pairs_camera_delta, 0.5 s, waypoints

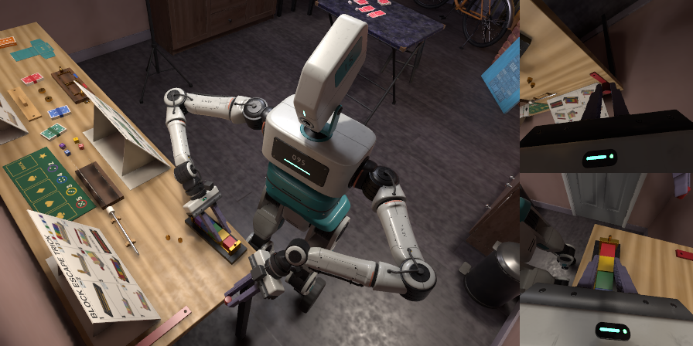R -132 219 1290, 46 85 26, -66 53 -53, 35. L -84 370 1065, -72 61 34, 34 73 -59, 21. Base. Camera 1192, 8 -65 -76

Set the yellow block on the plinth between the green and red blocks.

R: position x=+0 y=+2 z=+1 rotation rx=+0.1 ry=+0.3 rz=-0.2 grip=-10 | L: position x=+0 y=+0 z=+0 grip=-21 | base forward=+0 left=+0 turn_left=+0.0
